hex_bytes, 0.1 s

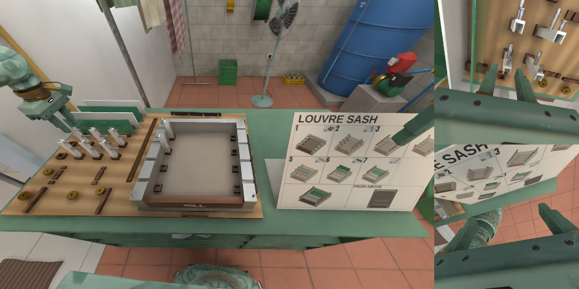R 388 187 168, 1 100 -1, 99 -1 -10, 110. L -540 361 394, 0 100 1, -1 1 -100, 32. Base. Head 5 50. Camera 1245, 0 77 64, 100 0 0

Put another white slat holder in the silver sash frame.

800800800800800800000803800869800800800B67800800800800800
